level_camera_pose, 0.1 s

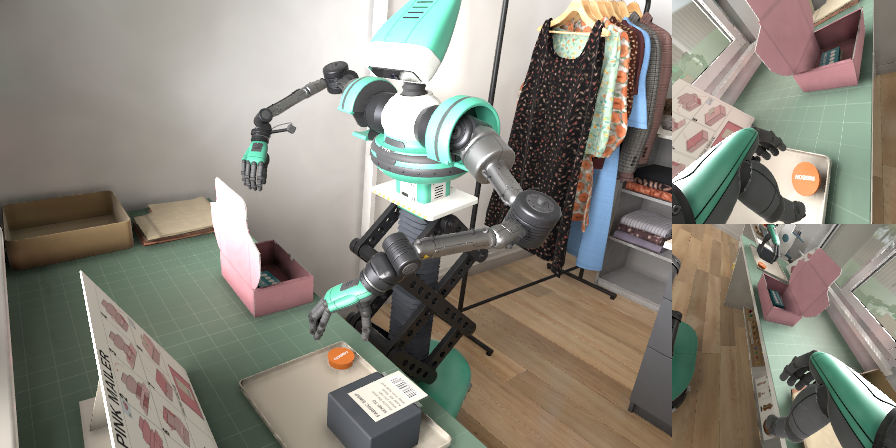R -231 540 1601, 1 100 0, -13 0 -99, 51, tips 15 14 125, 21 80 125, 4 80 125, -12 80 122, -27 82 109. L 32 598 858, 0 100 0, 98 0 -21, 75, tips 15 -2 124, 21 -92 126, 4 -92 125, -13 -92 121, -27 -90 109. Base. Camera 1440, 1 39 92, 100 -3 0
R442635650501600500487500401051t500500500i500500500m500500500r500500500l500500500 L508650465500600500598500479075t500500500i500500500m500500500r500500500l500500500 B500500500

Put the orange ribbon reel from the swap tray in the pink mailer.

Ri501501500 L508661465500600500598500479076l499496498
